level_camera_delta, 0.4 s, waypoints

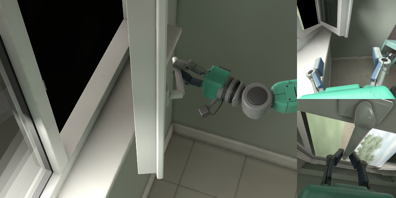R 63 942 775, -86 2 51, -1 -100 2, 18. L -162 1279 390, 54 10 84, 81 -34 -48, 116. Camera 2355, -1 81 58, 100 1 0

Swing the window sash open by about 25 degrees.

R506493503502499502482 L500500500500500500500
